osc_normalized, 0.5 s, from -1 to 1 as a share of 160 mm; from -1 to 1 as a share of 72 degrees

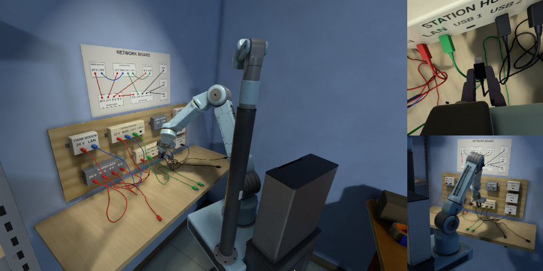R 539 199 980, 40 12 -91, 29 -96 0, 17. Base. Camera -395 556 1496, 76 -54 -36, -56 -83 6

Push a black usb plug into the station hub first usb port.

[0.163, 0.106, -0.050, 0.006, 0.000, 0.053, 1.00, 0.000, 0.000, 0.000]
